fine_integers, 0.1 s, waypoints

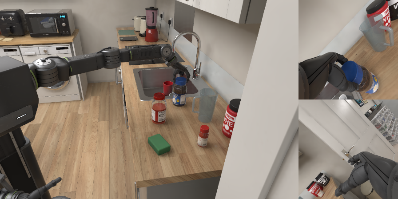R 445 -17 141, 31 95 0, 95 -31 0, 78, tips 13 -6 105, 17 85 106, 3 85 105, -11 85 102, -23 83 88. L 387 810 158, 1 0 -100, -76 -65 -1, 57, tips 13 -6 105, 20 -76 105, 5 -76 105, -8 -36 47, -18 -35 43. Camera 875 -180 680, -50 70 -51, 81 58 0
44480,-1668,14114,-14378,-10424,-14378,7769,1285,-576,10468,1748,8452,10557,329,8455,10504,-1092,8475,10247,-2326,8341,8820,38665,80988,15832,-28452,13176,-66,5744,1298,-607,10465,1997,-7622,10538,483,-7601,10497,-840,-3577,4701,-1811,-3472,4312

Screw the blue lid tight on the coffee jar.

44483,-1587,14115,-14329,-10518,-14226,8060,1284,-1493,10063,1749,9323,10151,329,9428,10305,-1093,9459,9999,-2372,9097,8366,38221,80183,16800,-28466,13231,-23,4261,1493,-4199,9649,1819,-5508,10431,529,-5613,10200,-787,-3451,4813,-1760,-3392,4380
